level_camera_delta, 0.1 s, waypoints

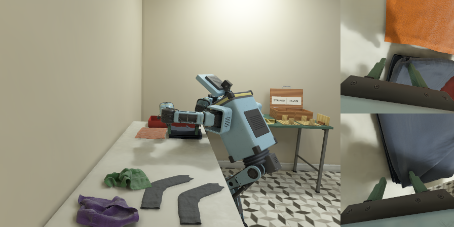R 233 529 2002, -9 98 18, 3 -18 98, 62. L 8 530 2011, 10 98 16, 4 -17 99, 62. Base. Camera 597, 0 19 98, 100 -3 0

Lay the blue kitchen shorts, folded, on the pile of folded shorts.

R500500496497500500500 L500500496497500500500 B500501500
